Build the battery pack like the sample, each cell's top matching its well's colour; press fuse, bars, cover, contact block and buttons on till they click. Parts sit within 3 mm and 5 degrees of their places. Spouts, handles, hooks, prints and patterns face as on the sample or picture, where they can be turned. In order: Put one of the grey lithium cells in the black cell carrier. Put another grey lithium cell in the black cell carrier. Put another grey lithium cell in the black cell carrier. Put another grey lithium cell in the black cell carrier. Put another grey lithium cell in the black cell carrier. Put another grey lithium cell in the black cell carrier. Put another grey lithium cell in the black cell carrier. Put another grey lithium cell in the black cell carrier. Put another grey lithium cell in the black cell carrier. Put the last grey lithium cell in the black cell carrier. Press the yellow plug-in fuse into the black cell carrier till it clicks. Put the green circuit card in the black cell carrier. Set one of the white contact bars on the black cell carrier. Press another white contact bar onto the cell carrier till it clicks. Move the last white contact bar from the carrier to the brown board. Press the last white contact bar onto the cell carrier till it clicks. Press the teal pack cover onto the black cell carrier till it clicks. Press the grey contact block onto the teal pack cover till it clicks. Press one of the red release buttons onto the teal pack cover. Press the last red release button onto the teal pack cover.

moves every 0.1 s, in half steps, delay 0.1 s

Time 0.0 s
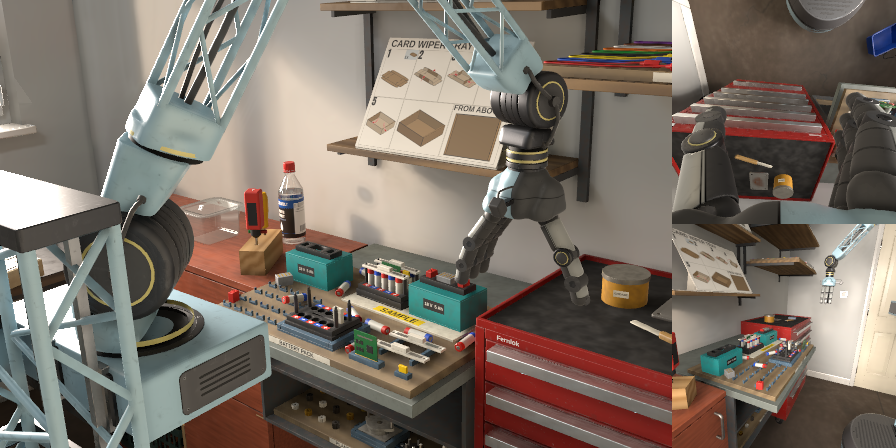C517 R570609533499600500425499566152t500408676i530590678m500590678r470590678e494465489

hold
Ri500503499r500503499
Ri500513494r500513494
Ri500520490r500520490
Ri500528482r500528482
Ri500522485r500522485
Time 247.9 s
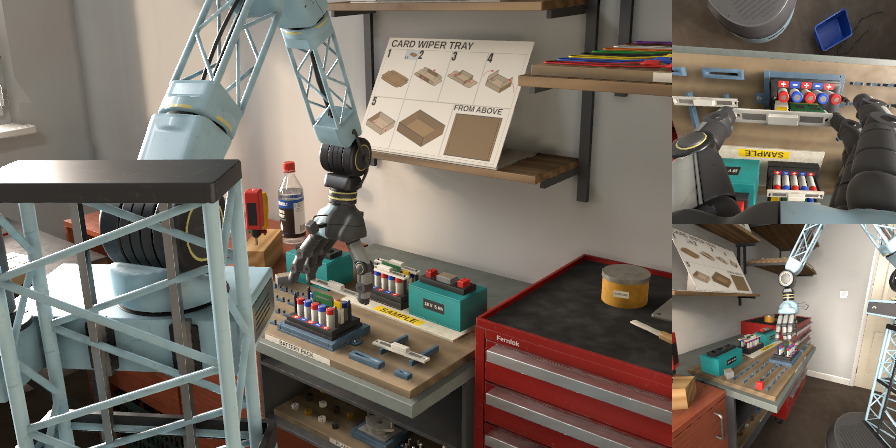C517 R494653641488599492427497569127t500422677i530598675m500573679r470603673e476484593

R449528520
R474516511498500499500
Rr500498501
hold
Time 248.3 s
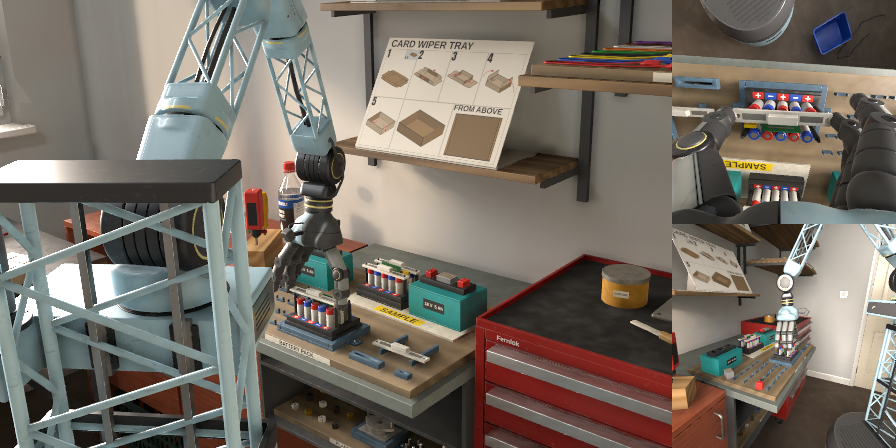C517 R485657644490599489427501568127t500422677i530594676m500573679r470602673e469487600

hold
Rr500498501
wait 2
R500502500500502500500
R500506500
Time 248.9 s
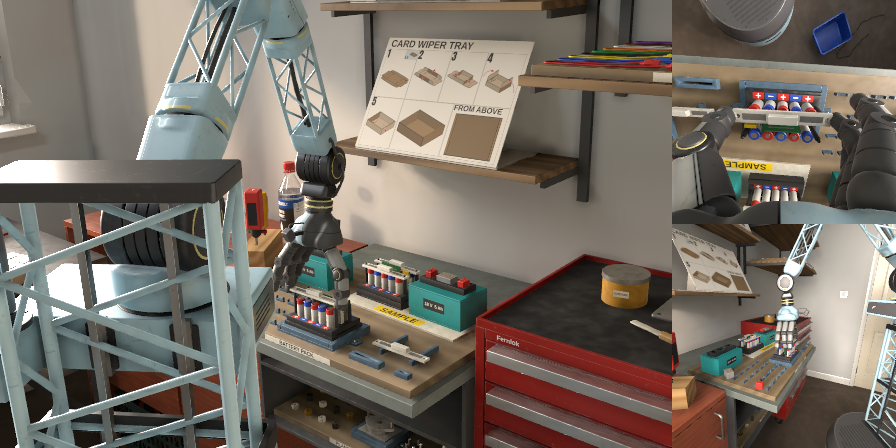C517 R485657644490599489427500568127t500422677i530594676m500573679r470600675e469487600

R500510500503502499500
R500510500
R501510498
R500510500
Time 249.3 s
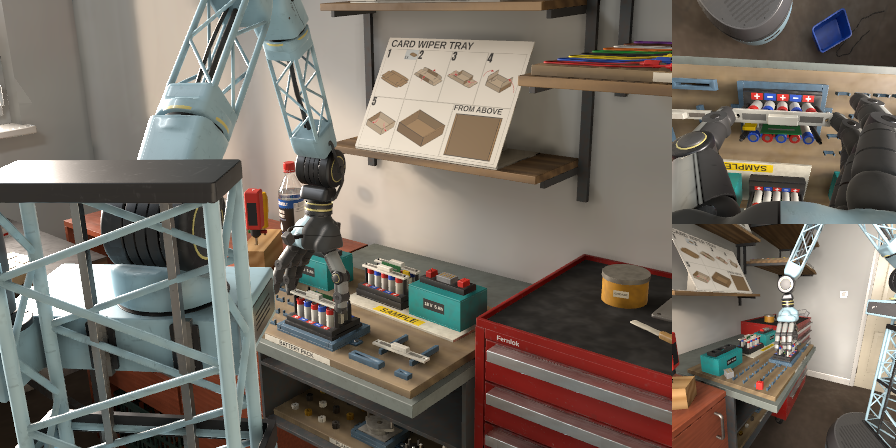C517 R485659644490599490428500569127t500422677i530594676m500573679r470600675e470488601

R500512500
R500512500
R500512500
R500516500
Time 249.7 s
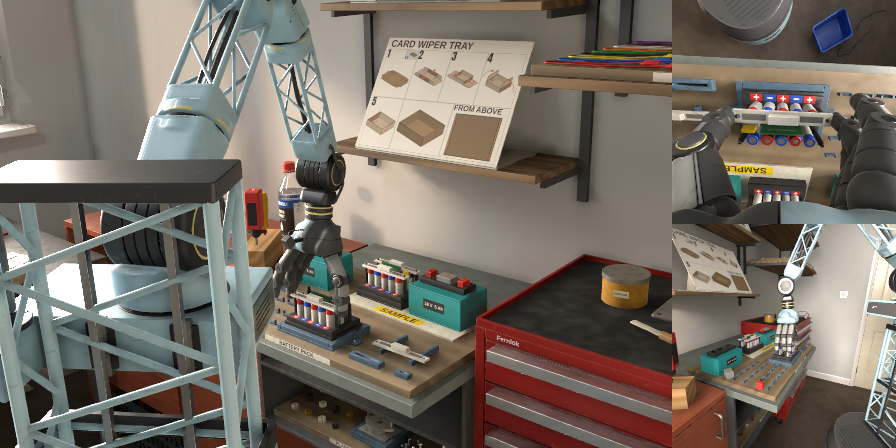C517 R485661644490599490428500569127t500422677i530594676m500573679r470600675e470490602

R500516500
hold
hold
hold
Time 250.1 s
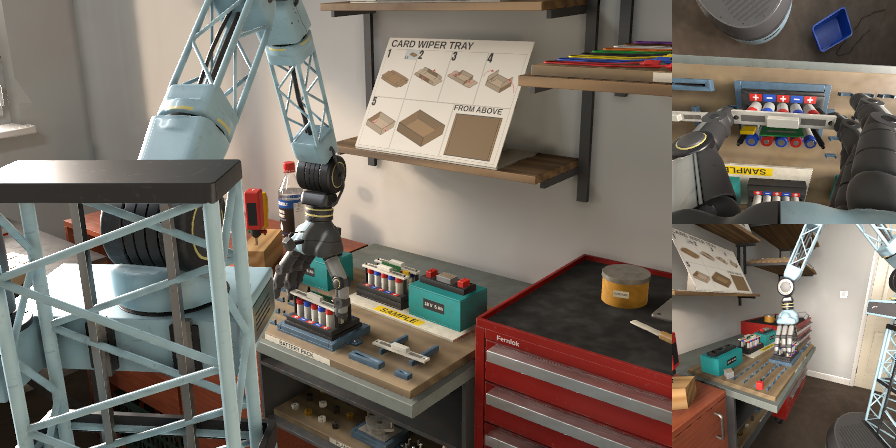C517 R485662644490599491428499569125t500423676i530594676m500571678r470600675e471490602

hold
hold
hold
hold
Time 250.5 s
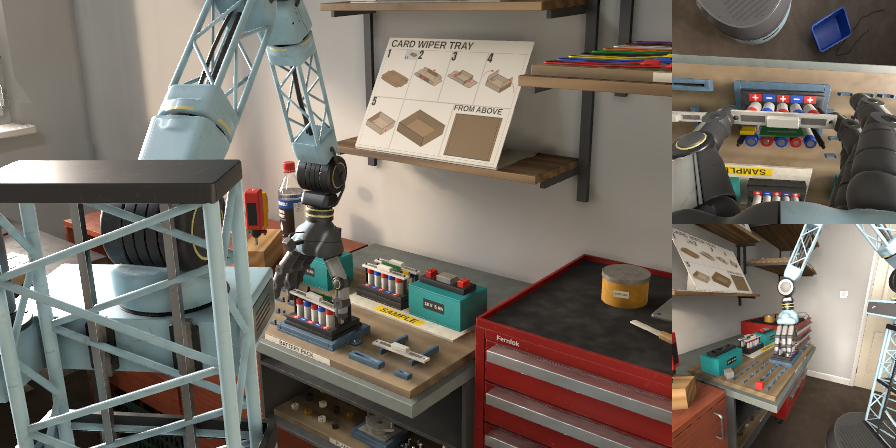C517 R485662644490599491428499569125t500423676i530594676m500571678r470600675e471490602

hold
hold
hold
hold
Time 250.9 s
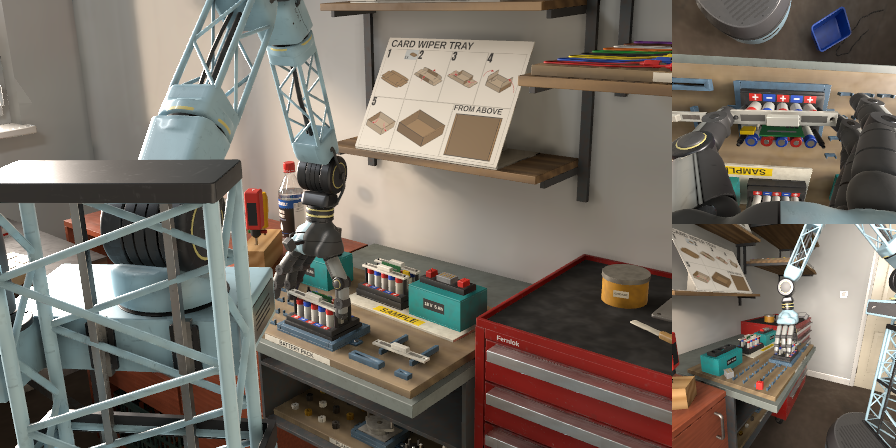C517 R485662644490599491428499569124t500423676i530594676m500571678r470600675e471490602

hold
hold
hold
hold
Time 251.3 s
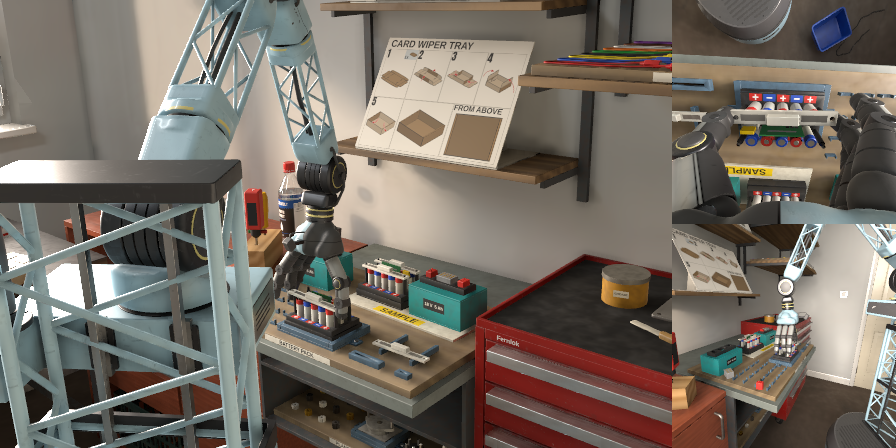C517 R485662644490599491428499569124t500423676i530594676m500571678r470600675e471490602

hold
hold
hold
hold
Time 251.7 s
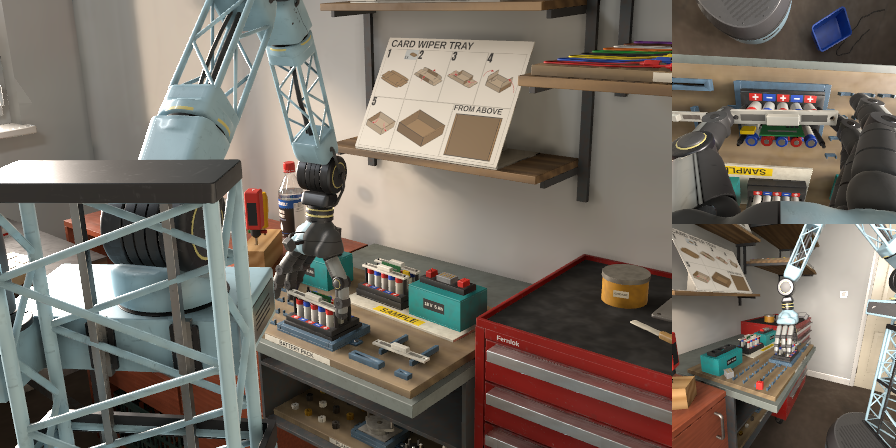C517 R485662644490599491428499569124t500423676i530594676m500571678r470600675e471490602

hold
hold
hold
hold
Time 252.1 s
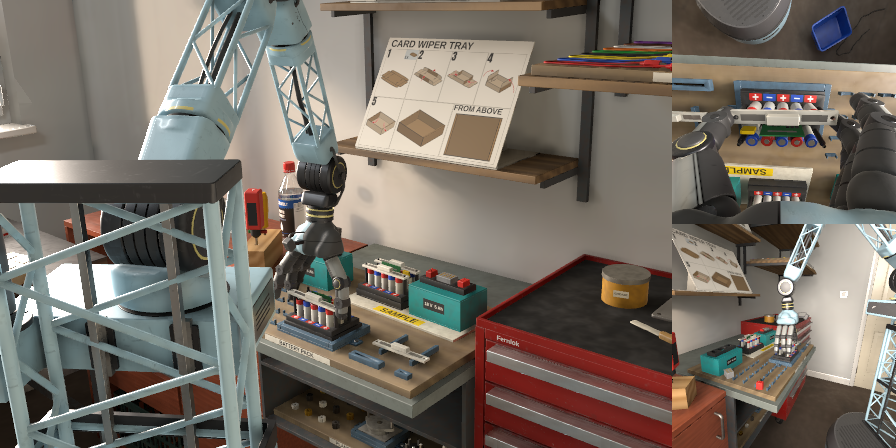C517 R485662644490599491428499570124t500423676i530594676m500571678r470600675e471490602

hold
hold
hold
hold
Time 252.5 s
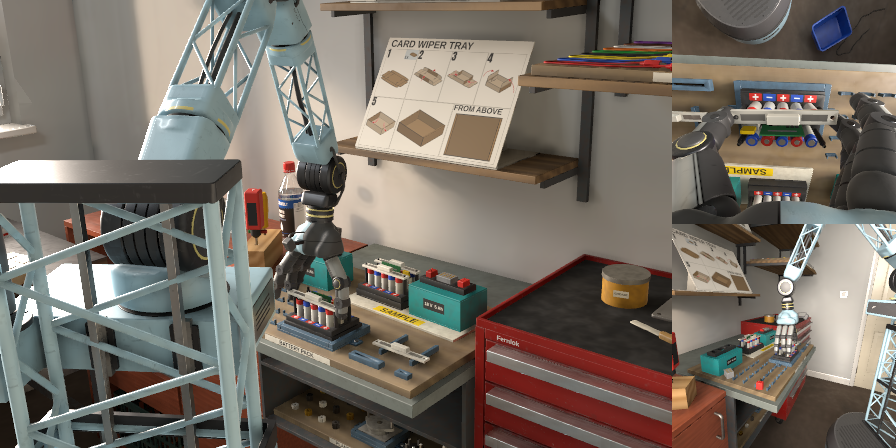C517 R485662645490599491428499570124t500423676i530594676m500570678r470600675e471490602

Rt500546493m500447481r500499500
Rt500547492m500447481
Rt500547492r500498500
Rt500549490m500457482r500497501
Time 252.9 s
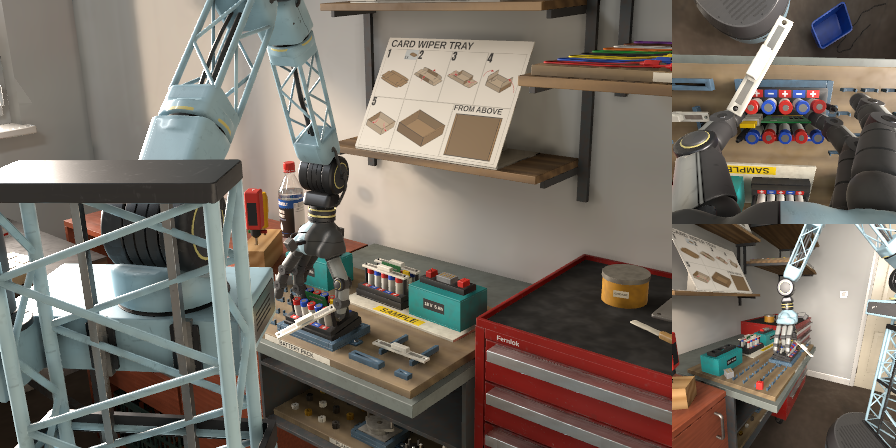C517 R487662644490599491430499571077t500436677i530594676m500536677r470598675e471490602

R487506501t500549490m500459483r500496501
R487506501497496501500
Rm500458482
Rt500547490
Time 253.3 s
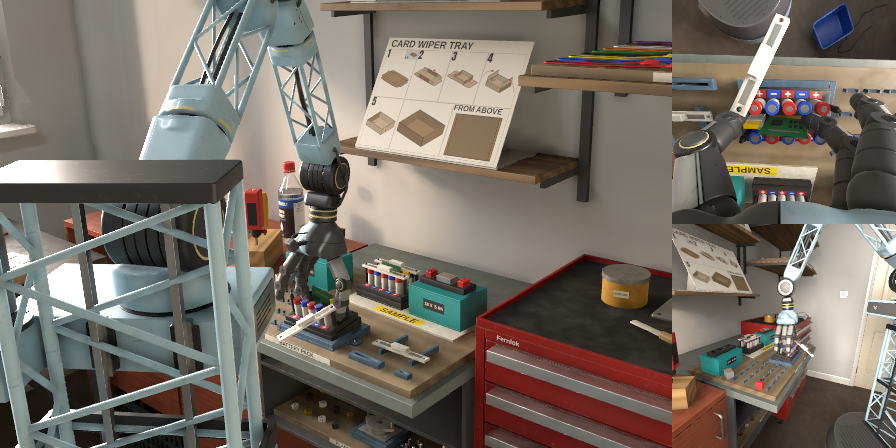C517 R487662644490599491430500571072t500438677i530594676m500534676r470594676e471491602

hold
hold
hold
hold
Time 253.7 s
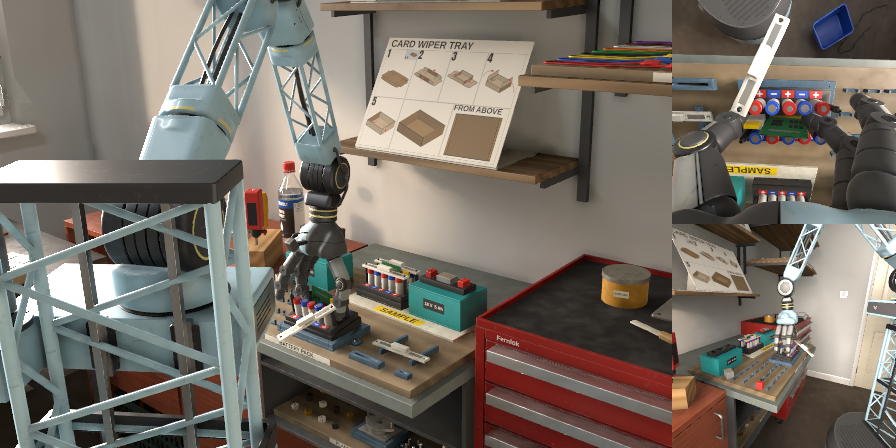C517 R487662644490599491430500571072t500438677i530594676m500534676r470594676e471491602

hold
hold
hold
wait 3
R497500501500500500500
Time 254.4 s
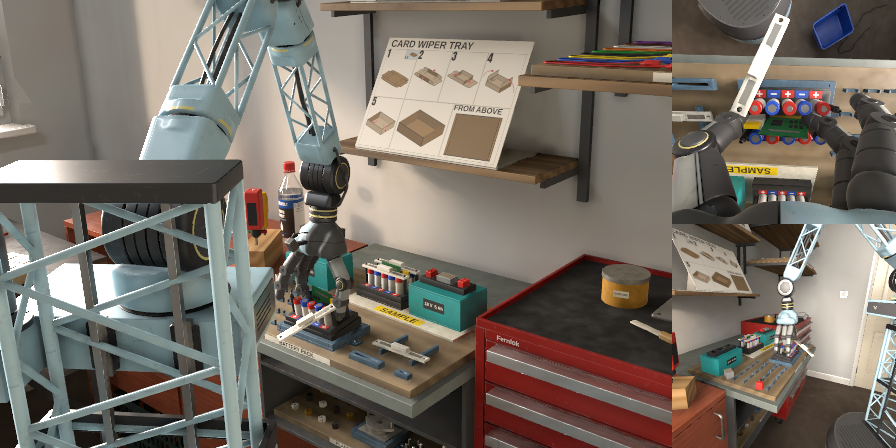C517 R487662644490599491430500571072t500438677i530594676m500534676r470594676e471491602

hold
Rt500549487m500466483
Rt500545487m500486495
Rt500544487m500495502
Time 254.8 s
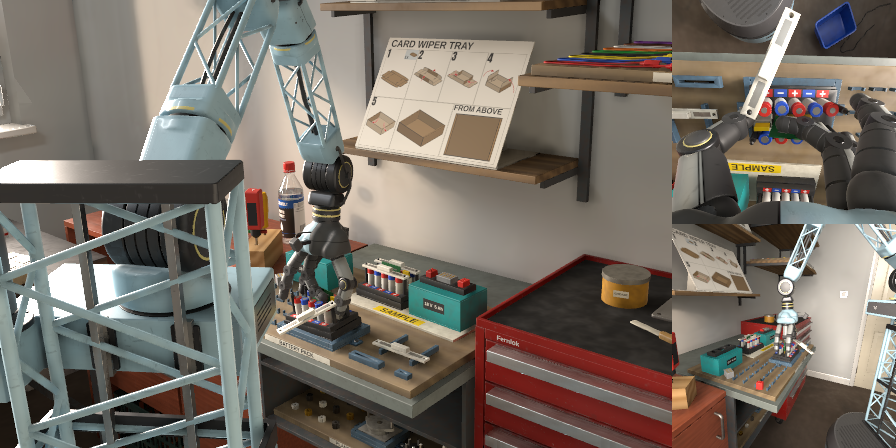C517 R490662643491599490429501571021t500451675i530594676m500496661r470596675e471490602

Rt500549484m500493500r500497502
Rt500550484m500491498
Rm500491497
Rt500540488m500493497r500496502
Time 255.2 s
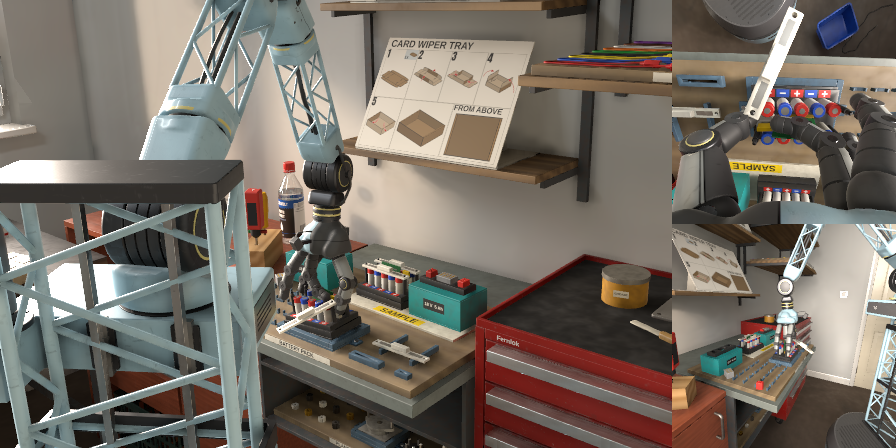C517 R490662643492599489429502570015t500454676i530594676m500492661r470599674e471490602

R469510511503500503500t500516497m500498499r500498501
R465512512502498505500t500500499m500501500r500500499
R465512512502498505500t500501499r500501500
Rt500506499m500504501r500501499
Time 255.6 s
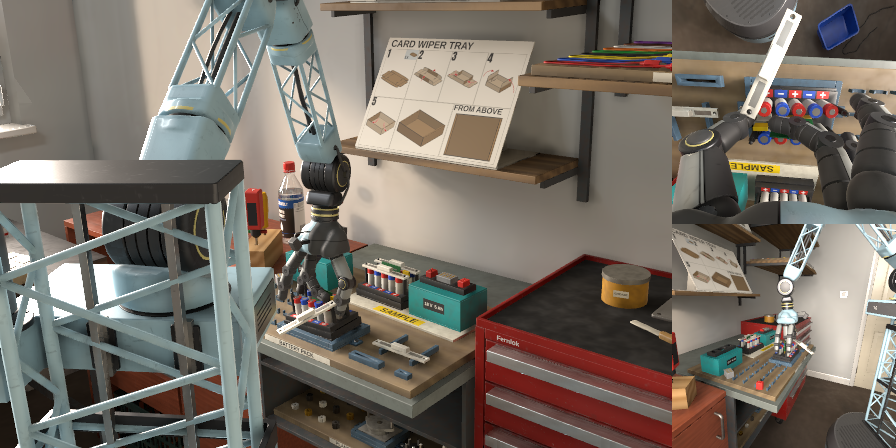C517 R489662643492599489428502569020t500447677i530594676m500490661r470598675e470490603

R481508503t500511500
Rt500510501i500504498m500509504r500503498
Rt500504502i500511495m500522510r500510495
Rt500494501i500520489m500542515r500517490
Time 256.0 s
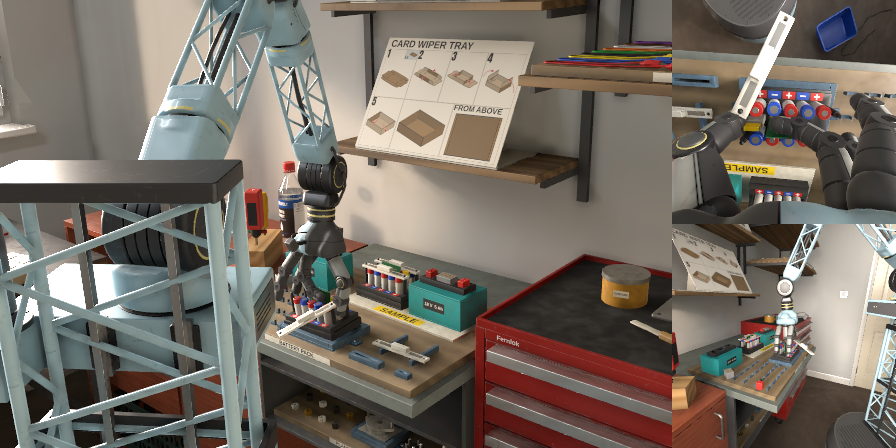C517 R487662644492599489427502568031t500438676i530595676m500493661r470599674e470491603

Rt500487501i500517490m500558514r500517489
Rt500482499i500515490m500574510r500515490
Rt500479498i500512492m500587504r500510493
Rt500484499i500509493m500578490r500506495
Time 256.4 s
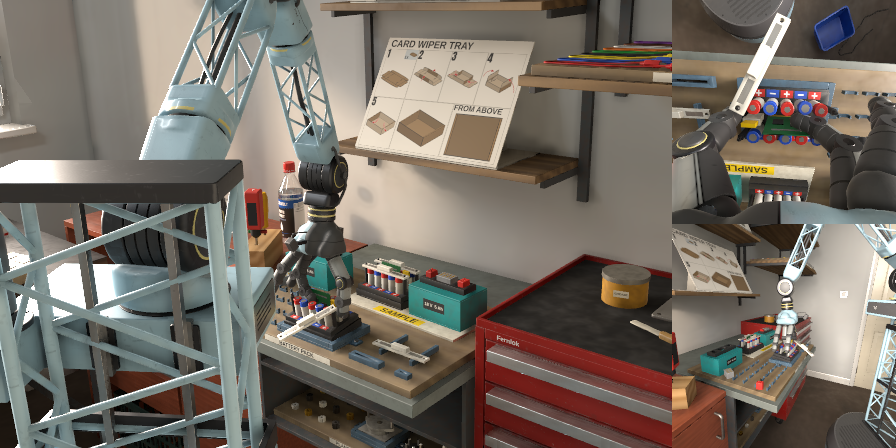C517 R487662645491599490428500569079t500426677i530614665m500528674r470618662e471491603

Rt500491501i500506495m500544491
Rm500502502r500502498
Rt500496500i500502498m500482509r500503497
Rm500482509r500503497
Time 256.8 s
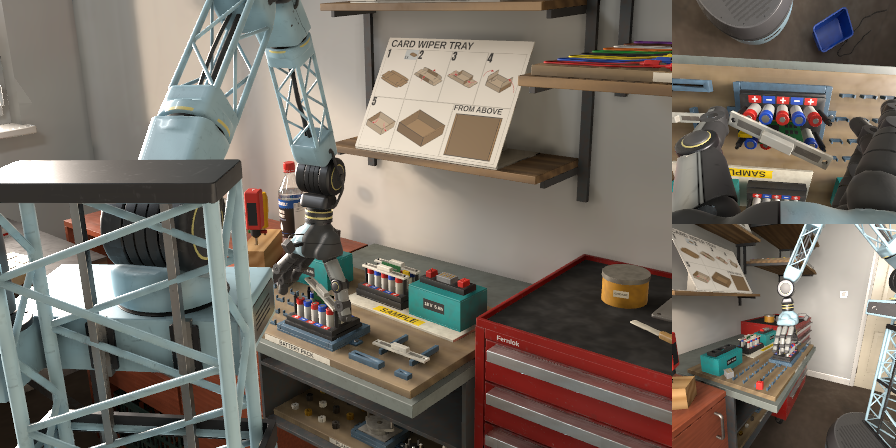C517 R485663644490599490428500569152t500411677i530623658m500598669r470620661e471491603

Ri500501499m500492505r500505496
Rr500503497
hold
Rr500504496
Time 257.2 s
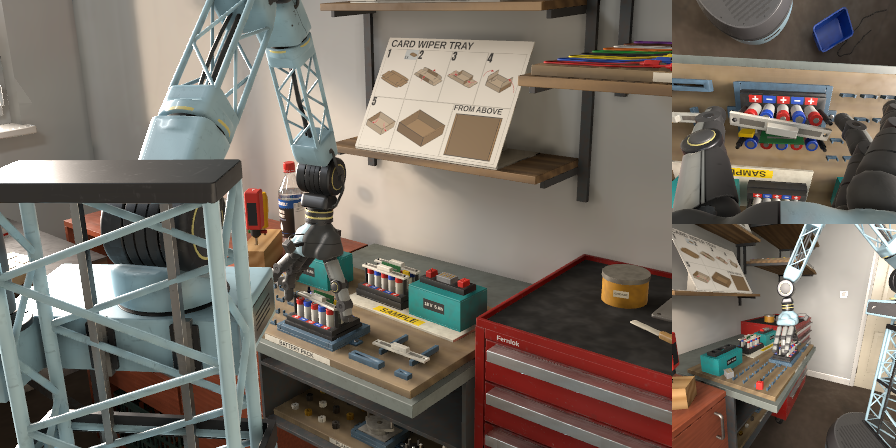C517 R485663644490599490428500569152t500407676i530624657m500582678r470621661e471491603

Rr500503497
Rr500503497
Rr500503497
Rr500503497
Rr500503497
Rr500506494
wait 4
Rr500506495
Rt500501500
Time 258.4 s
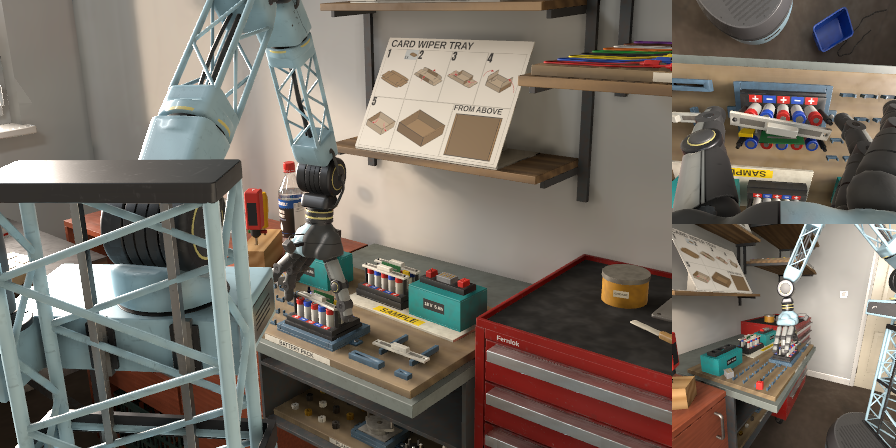C517 R485663644490599490428500569152t500407676i530624657m500582678r470619662e471491603

Rt500502500r500503497
Rt500502500r500503497
Rt500502500
Rt500502500
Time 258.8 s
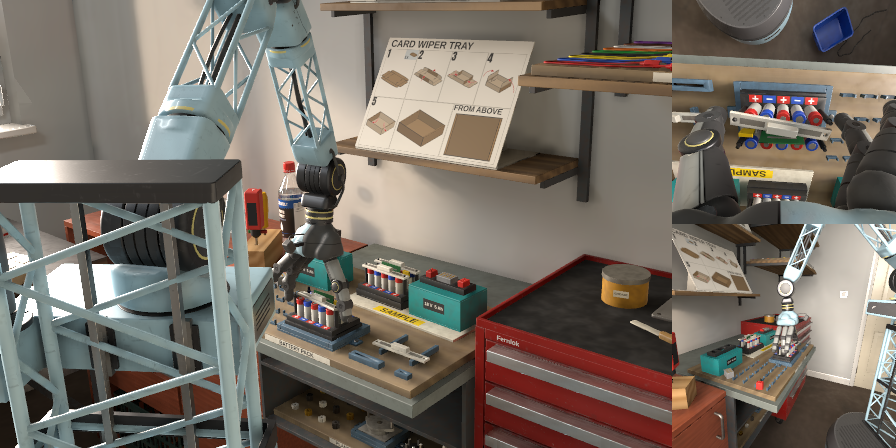C517 R485663644490599490428500569150t500409676i530624657m500582678r470623658e471491603

Rt500503500
Rt500503500
Rt500503500
Rt500503500
Rt500503500
R500496500
R500470500
R501442498500502500500t500498500m500502500
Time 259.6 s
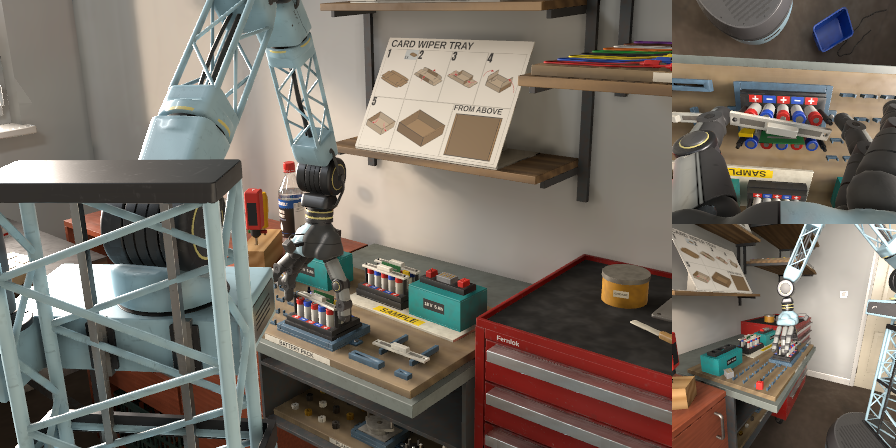C517 R485663644490599490428500569143t500415676i530624657m500582678r470625657e471491603

R504432495498512499500
R510438491498524499500
R518460488496538498500
R523480479497552497500
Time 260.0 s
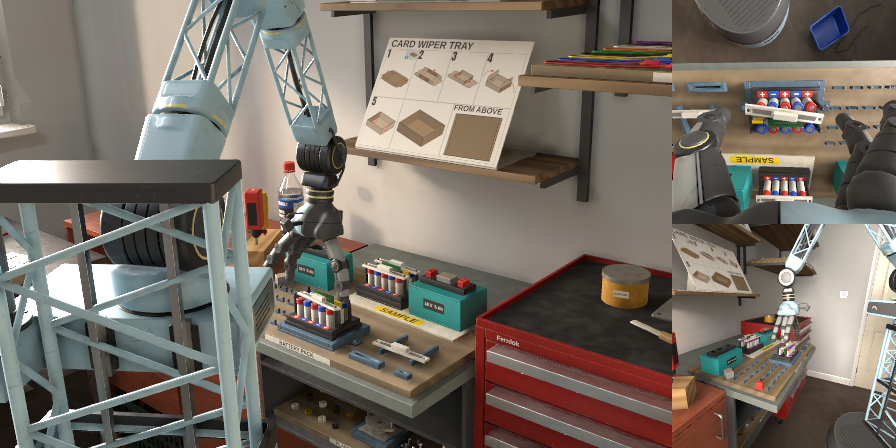C517 R486650643490599491434501576147t500414676i530624657m500584678r470625657e467483595

R527496476497560497500
R529506475497564497500
R529512475496566498500e494506509
R529514477496566498500e495508511
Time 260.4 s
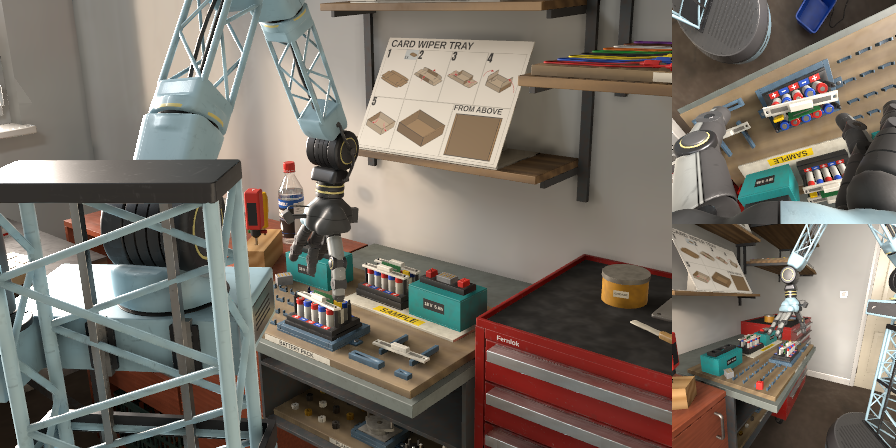C517 R492648639489599493472504596147t500413676i530624657m500584678r470625657e466481593

R529516477495564496500e498508510
R530518473495564496500e500508511
R530520473497566497500
R529518475498566495500
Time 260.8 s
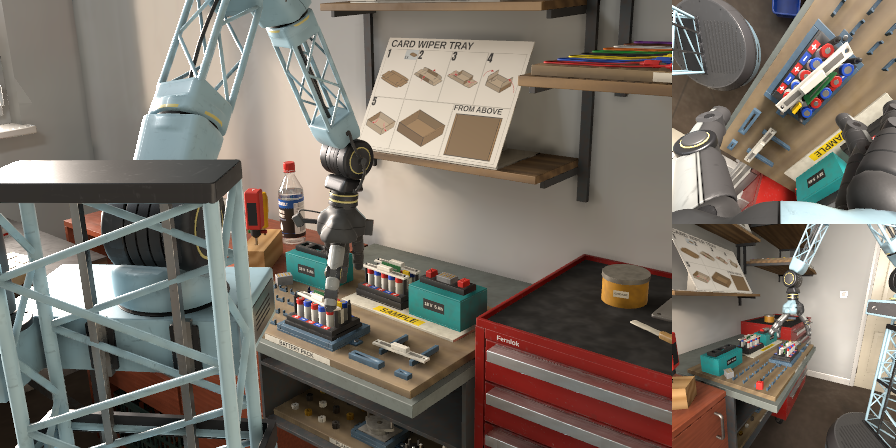C517 R498652634488599495521507597147t500413676i530624657m500584678r470625657e466482595

R528518475498564495500
R528518475497564497500
R529520475495566496500
R529520475495566496500
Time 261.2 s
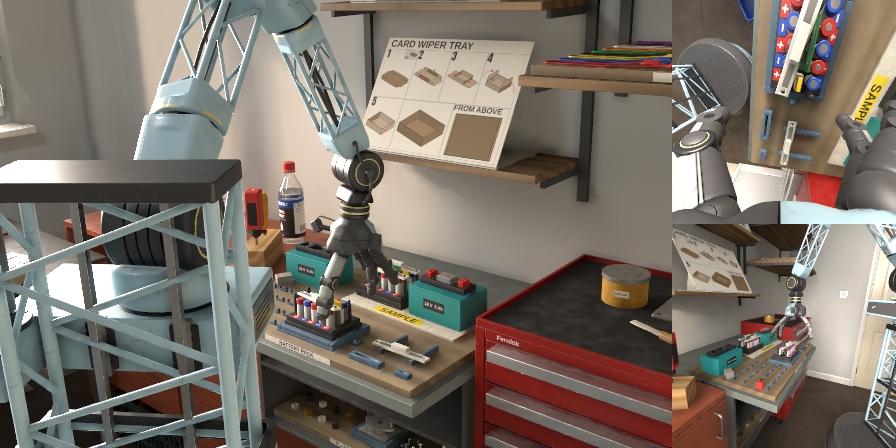C517 R504656629490600499566507575147t500413676i530624657m500584678r470625657e467484598

R527518476497564497500
R528518475498564495500
R529520475498566495500e494520521
R529520477497566497500e493522523
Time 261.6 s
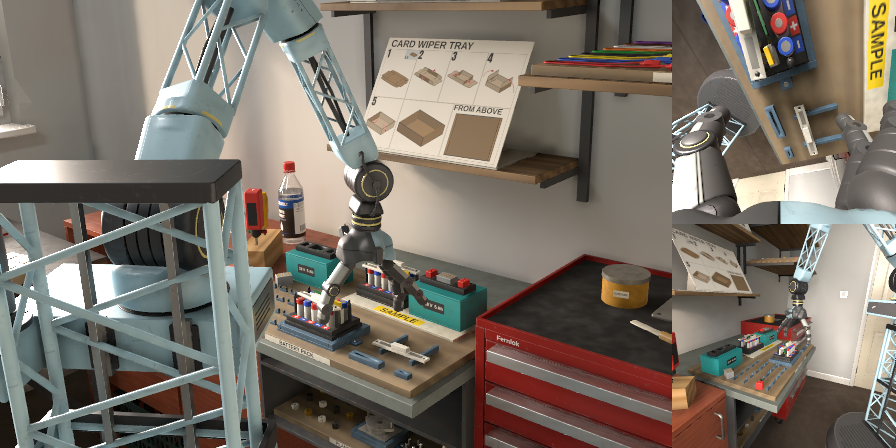C517 R511660623493600500594507534147t500413676i530624657m500584678r470625657e467488601

R529518477497564497500e497522523
R531518476495564496500e500522522
R533520477496564494500e499524523
R532522479498564495500e498528525
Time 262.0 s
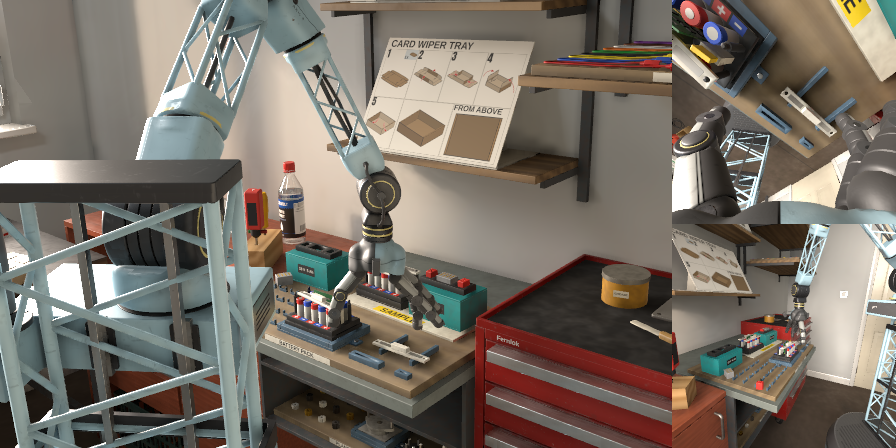C517 R518664618496600501599504485147t500413676i530624657m500584678r470625657e467493606

R534518481497560497500e500528526
R536516480497556497500e501530524
R532512485497544497500
R522510489499532497500
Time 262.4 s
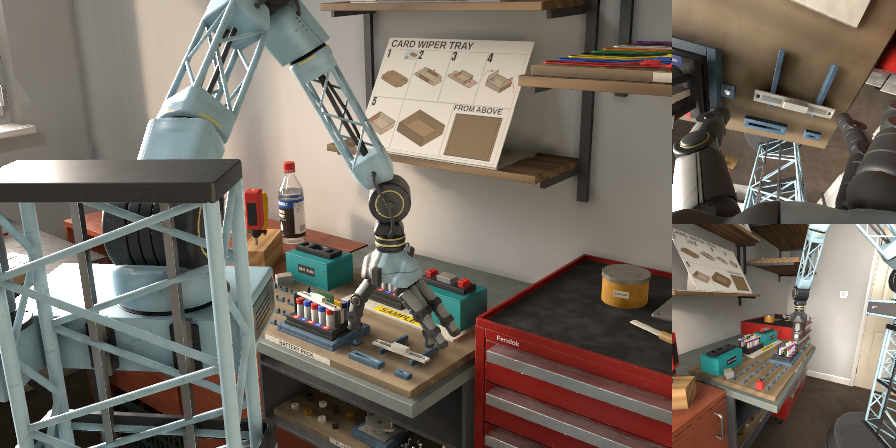C517 R525668614499600499582501443147t500413676i530624657m500584678r470625657e467499611

R513504494499518497500
hold
hold
hold
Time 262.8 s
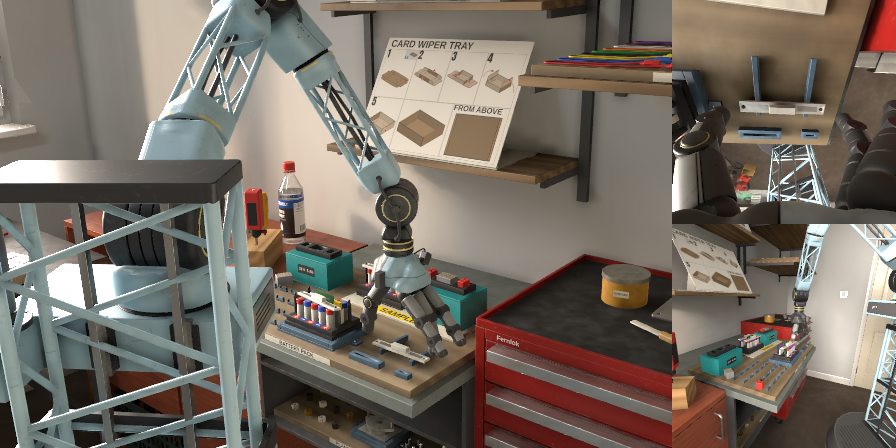C517 R528669613500600499572499430147t500413676i530624657m500584678r470625657e467502613

hold
R499510502502498501500
R499518502
R500522500
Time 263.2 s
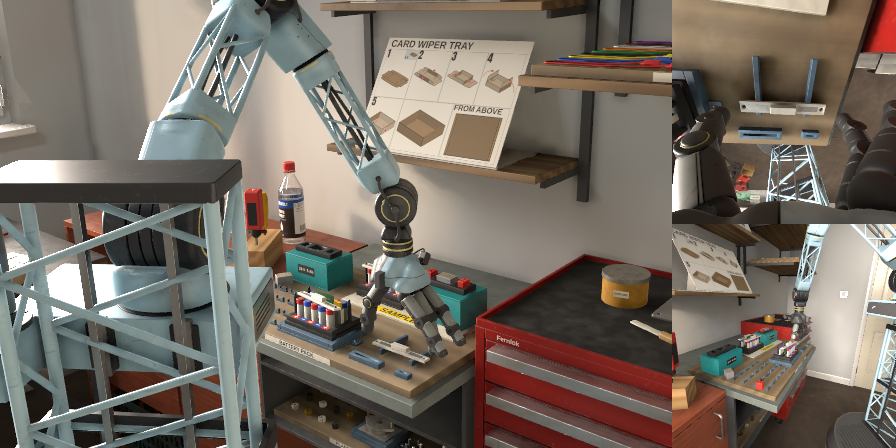C517 R528670613500600499572499431147t500413676i530624657m500584678r470625657e468502613

R499520502
R497522501
R500520500t500502500m500498500
R502514501t500505500m500495500
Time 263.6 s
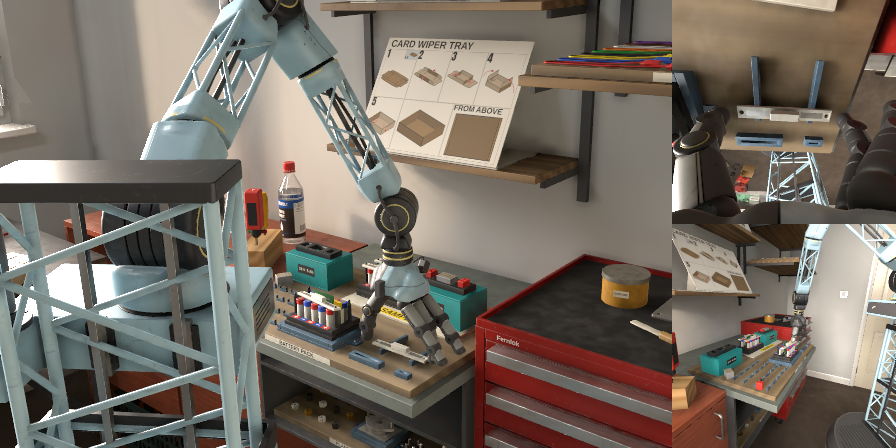C517 R528675613500600499573500431147t500413676i530624657m500584678r470625657e471505614

R500506500m500495500
R500502500m500495500
Rt500502499m500495500
Rt500502500m500495500
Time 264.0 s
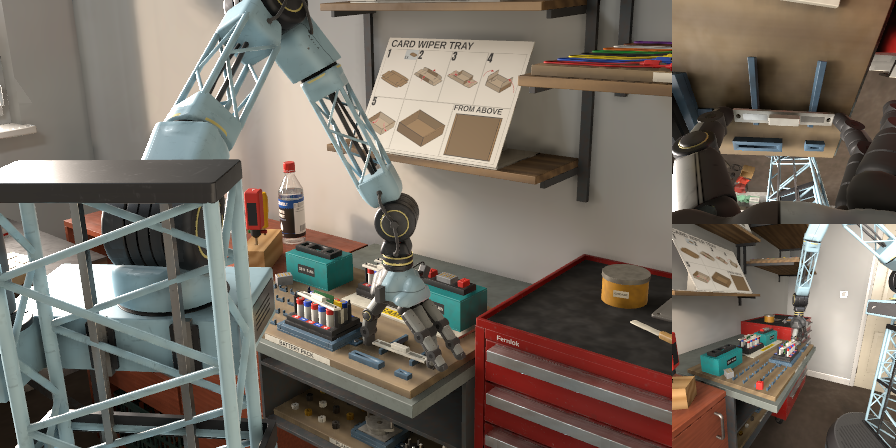C517 R528677613500600499572500431137t500418676i530624657m500579678r470625657e472506615

Rt500503500m500495500
Rt500499500m500499500
Rt500515503i500497503m500476503r500496503
R500496500t500532504i500494505m500450499r500493506
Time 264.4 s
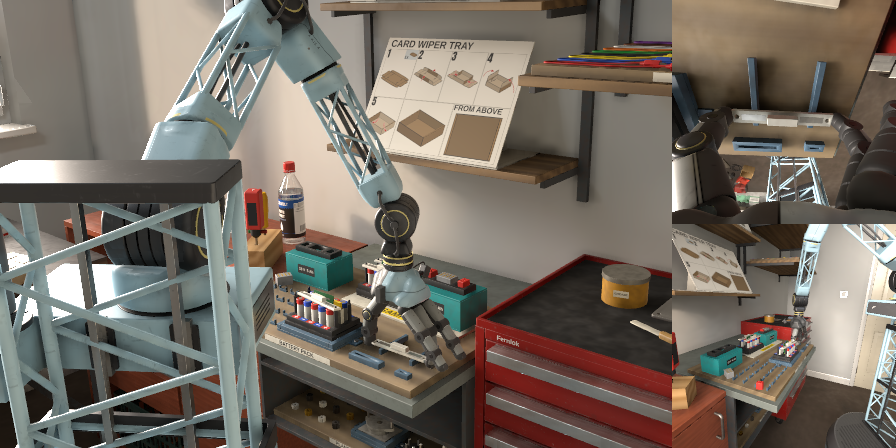C517 R528677613500600499572500431132t500419676i530624657m500575678r470625657e472506615

R498470499t500546502i500493506m500432491r500493506
R497442501i500492506m500434491r500492506
R490420509501500503500t500547500i500492506m500433489r500492506
R478416521i500492506r500492506e435450478
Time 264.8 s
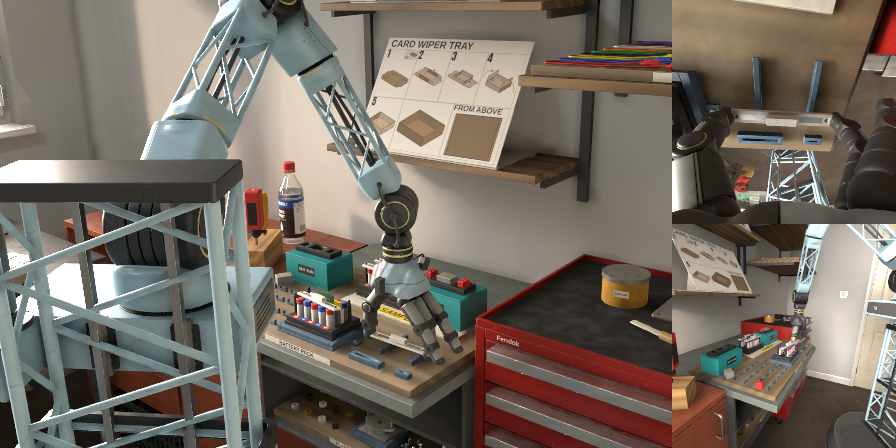C517 R528671613500600499573500431127t500421677i530618663m500572679r470617663e469502613

R465424540501500503500i500492505r500492505e425458483
R449436557503500503500i500492505m500432489r500492505e424466486
R434456572i500492505r500492505
R426474582i500492505r500492505
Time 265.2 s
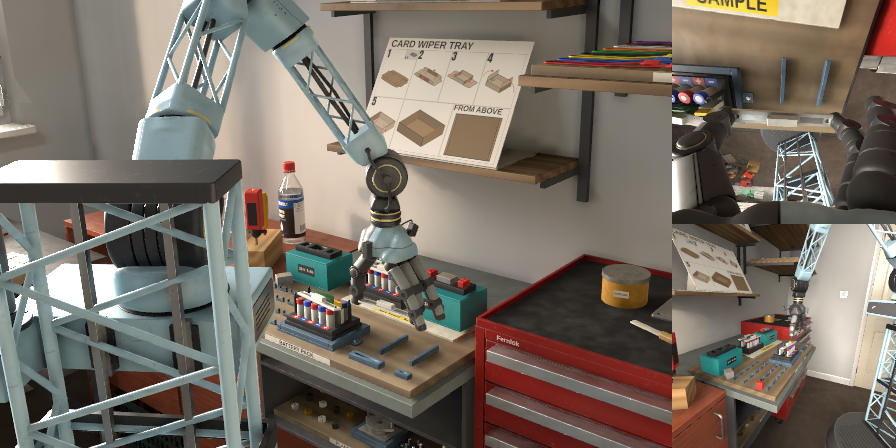C517 R521654621498600501573503431127t500422677i530608669m500572679r470608670e454492608

R420494586499500502500i500492505r500492504
R420506584i500493504r500494503
R428516577498500499500
R436522567i500498501r500496502
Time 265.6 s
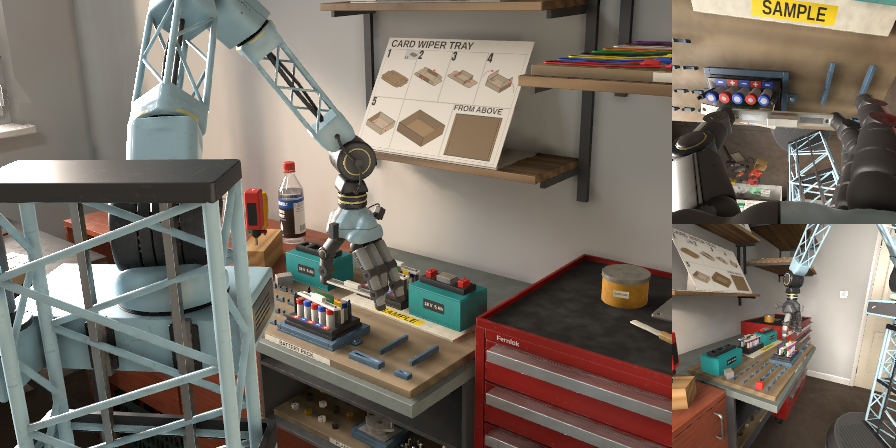C517 R504652638497600501572503431127t500422677i530599675m500572678r470598675e438493610

R449526551499500497500
R466522536499500497500
R484514517
R495504507
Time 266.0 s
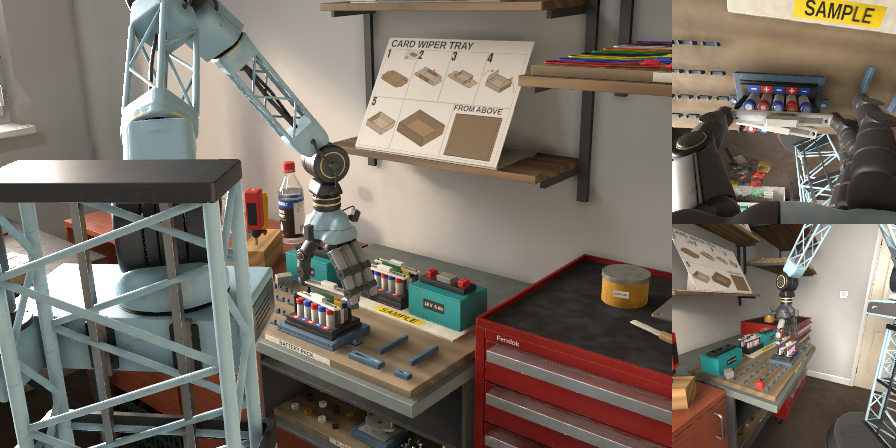C517 R493657650499600499572500431127t500421676i530597676m500571679r470595676e428499614

hold
hold
hold
hold
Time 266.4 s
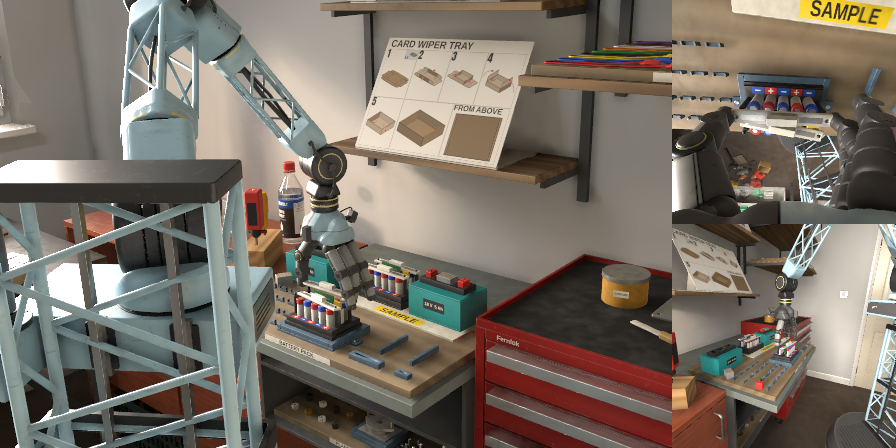C517 R492657651499600499572500431127t500421676i530597676m500571678r470595676e428499614

R501502498
R503506499e497510507
R502508501e497512507
R502510501499502502500e501510507
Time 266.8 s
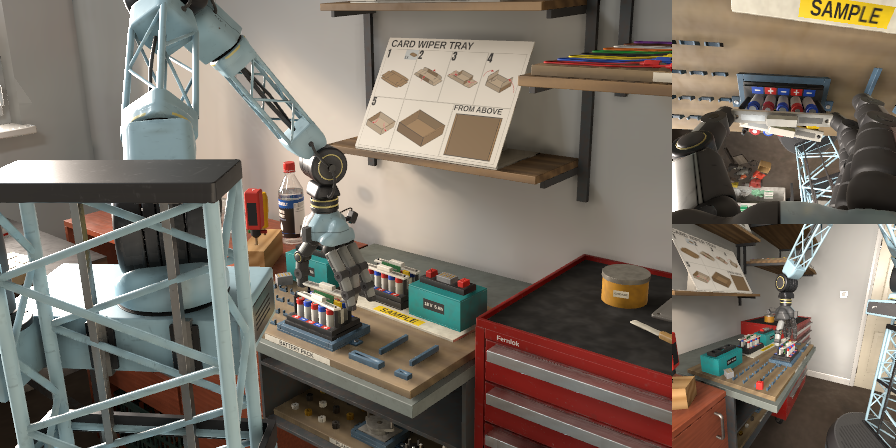C517 R493658651499600500572500431127t500421676i530597676m500571678r470595676e428500615

R501510498e504508506
R501510498500500500500e505506504
R500510500e503504503
R500512500e504506506
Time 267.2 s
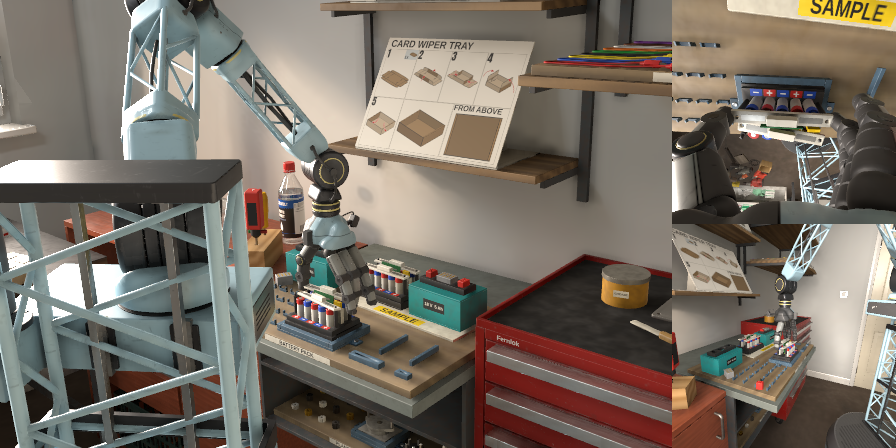C517 R493660651498600499572501430127t500421676i530597676m500571678r470595676e428502616

R500514500e506508507
R500514500
R500518500
R502500501500500500500
